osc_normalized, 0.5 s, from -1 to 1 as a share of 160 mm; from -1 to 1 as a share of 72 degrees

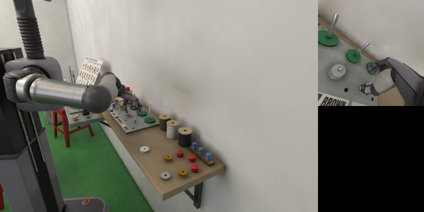R 419 76 68, 1 3 -100, 99 13 1, 42, tips 12 12 105, 20 66 106, 5 65 105, -8 34 52. Base. Camera 491 -835 462, 7 92 -38, 100 -7 -1

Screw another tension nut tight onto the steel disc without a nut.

[0.377, -0.834, -0.032, -0.014, 0.003, -0.118, -0.04, 0.000, 0.000, 0.000, 0.000, 0.000, 0.000, 0.000, 0.000, 0.000, 0.000, 0.000, 0.007, 0.000, 0.000, 0.000]
